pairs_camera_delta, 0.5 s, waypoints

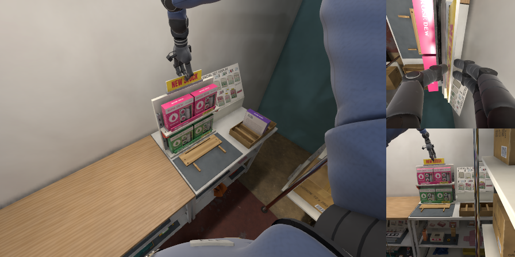R -46 -292 800, 4 51 86, -60 -67 43, 11, tips 0 -17 176, 15 16 178, -15 16 178. Base. Camera 1744, 0 -69 -72

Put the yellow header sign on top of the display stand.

position x=+0 y=-8 z=-9 grip=+4 thumb thumb_x=+0 thumb_y=-2 thumb_z=+0 index index_x=+0 index_y=+3 index_z=+0 middle middle_x=+0 middle_y=+3 middle_z=+0 | base forward=+0 left=+0 turn_left=+0.0
